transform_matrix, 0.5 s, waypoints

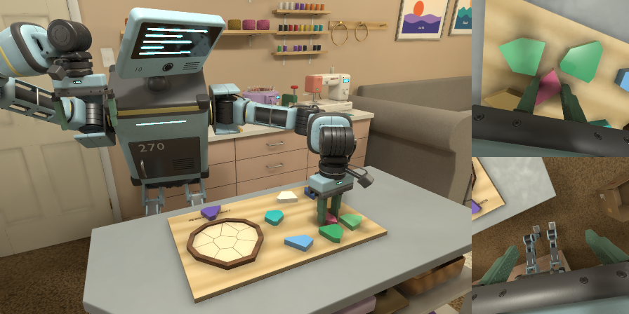R 389 -166 1142, 0 0 -100, 0 -100 0, 110. L 589 424 891, 0 0 -100, 29 -96 0, 35. Camera 1156 67 1302, -92 18 -35, 21 98 -3
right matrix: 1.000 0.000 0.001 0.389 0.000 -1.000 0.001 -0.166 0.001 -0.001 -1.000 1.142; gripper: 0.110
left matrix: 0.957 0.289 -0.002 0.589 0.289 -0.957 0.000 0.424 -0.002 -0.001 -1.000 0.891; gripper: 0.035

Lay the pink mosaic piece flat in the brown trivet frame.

left matrix: 0.878 0.478 -0.001 0.583 0.478 -0.878 -0.002 0.374 -0.002 0.001 -1.000 0.935; gripper: 0.026
